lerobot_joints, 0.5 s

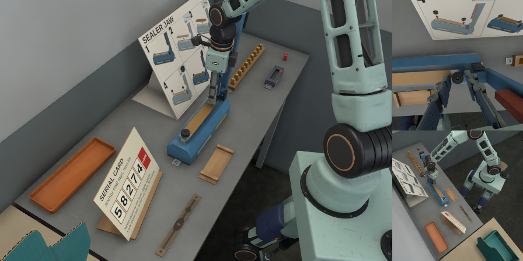R joints 65 35 12 105 -11 41 -33, 301 -401 115, -1 -1 -100, -23 -97 1, 34. Torso joints 385. Base. Camera 359 462 841, -1 -69 -72, -99 -7 8
{"j1.pos": 64.9, "j2.pos": 34.6, "j3.pos": 12.0, "j4.pos": 105.4, "j5.pos": -11.3, "j6.pos": 41.1, "j7.pos": -33.4, "grip.pos": 25, "t1.pos": 384.9, "forward.pos": 0.0, "left.pos": 0.0, "turn_left.pos": 0.0}

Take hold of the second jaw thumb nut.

{"j1.pos": 74.5, "j2.pos": 36.4, "j3.pos": 24.2, "j4.pos": 105.6, "j5.pos": -21.6, "j6.pos": 42.4, "j7.pos": -69.9, "grip.pos": 13, "t1.pos": 385.1, "forward.pos": -0.1, "left.pos": 0.3, "turn_left.pos": 0.0}
